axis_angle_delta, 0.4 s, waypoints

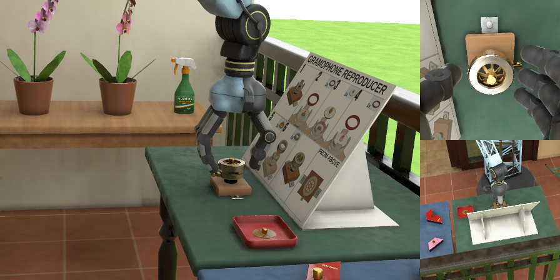R 606 -331 66, -1 0 -100, -95 30 1, 69, tips 0 -47 176, 30 44 178, 0 45 178, -30 45 178. Camera -1 -1462 453, 42 87 -26, 90 -42 5

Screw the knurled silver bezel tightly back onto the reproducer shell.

position: 0.0 0.0 0.1; rotation: 0.04 0.06 -1.00 0.1; gripper: 4.8; thumb: 0.0 0.9 0.0; index: 0.0 -0.8 0.0; middle: 0.0 -0.8 0.0; ring: 0.0 -0.8 0.0
